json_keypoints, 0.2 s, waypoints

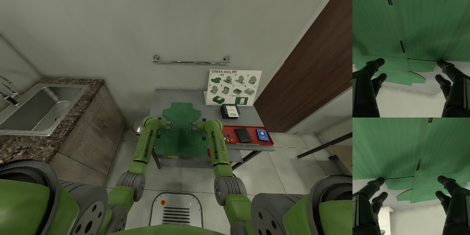R 612 -139 834, 54 20 -82, -12 98 16, 110, tips 18 -63 146, 18 63 147, -18 63 147, -18 -62 147. L 611 115 834, 54 -20 -82, 11 98 -16, 109, tips 18 61 147, 18 -63 146, -18 -63 146, -18 63 146. Base. Camera 106 3 1587, 61 3 -79, 5 -100 0
{"right": {"points": [547.1, -162.6, 931.9, 619.9, -202.3, 823.5, 604.2, -75.0, 844.2], "thumb": [18.0, -63.1, 146.4], "index": [18.4, 62.8, 146.7], "middle": [-18.4, 62.8, 146.7], "ring": [-18.4, -62.5, 146.8]}, "left": {"points": [546.4, 138.8, 932.5, 618.6, 178.1, 824.0, 603.9, 52.0, 844.7], "thumb": [18.3, 61.4, 146.6], "index": [18.4, -63.2, 146.4], "middle": [-18.4, -63.1, 146.5], "ring": [-18.4, 63.2, 146.4]}, "base": [0.0, 0.0, 0.000]}

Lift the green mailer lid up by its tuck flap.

{"right": {"points": [526.6, -159.7, 926.7, 598.2, -199.3, 816.7, 582.7, -69.9, 839.7], "thumb": [19.8, -65.1, 146.3], "index": [18.4, 63.2, 146.6], "middle": [-18.4, 63.2, 146.6], "ring": [-18.4, -62.8, 146.7]}, "left": {"points": [526.8, 143.4, 927.6, 597.9, 183.5, 817.6, 583.3, 54.1, 840.5], "thumb": [20.3, 65.9, 146.0], "index": [18.4, -62.8, 146.1], "middle": [-18.4, -62.8, 146.1], "ring": [-18.4, 62.8, 146.1]}, "base": [0.1, 0.2, 0.000]}
